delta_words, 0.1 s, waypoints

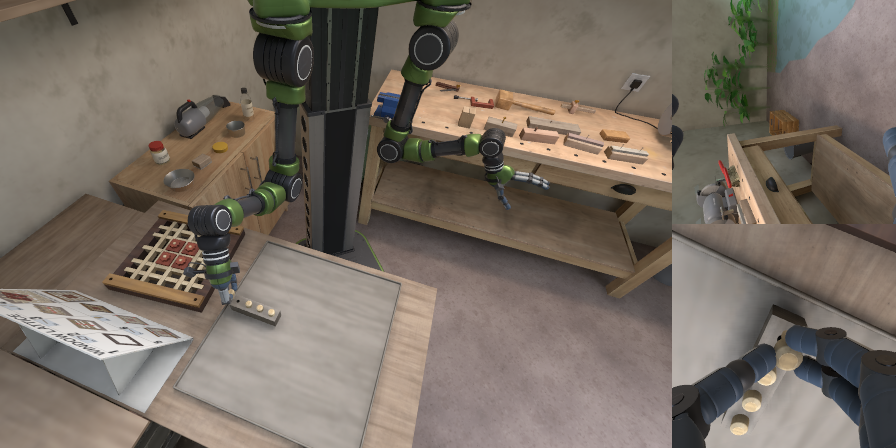R -263 787 432, -1 100 3, -19 -3 98, 7, tips 0 -13 144, 12 10 146, -12 13 147. L 688 734 799, 81 42 -41, -37 91 19, 126, tips 0 75 145, 12 -74 147, -12 -74 147. Base. Camera 882, 3 75 66, 100 -4 0

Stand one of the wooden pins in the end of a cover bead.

R left 105 up 6 away 18 tipaway 0 close 7t500512495i500492497m500487495 L right 0i500500500m500500500 B500500500
